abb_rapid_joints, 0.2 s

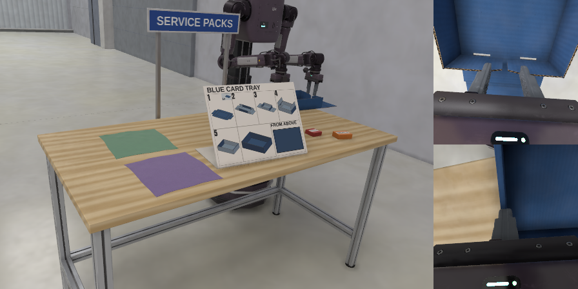R joints -6 4 -26 111 3 -103 -152, 375 -82 83, 0 0 -100, 8 100 0, 0. L joints -9 -2 -3 112 -10 -103 -83, 396 190 76, 0 0 -100, -100 10 0, 46. Torso joints 846. Base. Camera 1780 -1538 533, -75 55 -37, 57 82 7
T_ROB_R: MoveAbsJ [-6.5,3.7,-25.8,111.1,2.8,-103.4,-151.9], vmax, fine, tool0;
T_ROB_R: g_MoveTo 0.0;
T_ROB_L: MoveAbsJ [-9.2,-1.7,-2.7,111.5,-10.2,-102.5,-83.3], vmax, fine, tool0;
T_ROB_L: g_MoveTo 46.4;
Set_torso [845.7];
Set_base [0.0,0.0,0.0];

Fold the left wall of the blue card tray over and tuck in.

T_ROB_R: MoveAbsJ [-6.7,3.7,-25.6,109.5,2.7,-101.8,-151.9], vmax, fine, tool0;
T_ROB_R: g_MoveTo 0.2;
T_ROB_L: MoveAbsJ [-9.0,-1.8,-2.6,111.3,-10.2,-102.6,-83.4], vmax, fine, tool0;
T_ROB_L: g_MoveTo 46.8;
Set_torso [844.8];
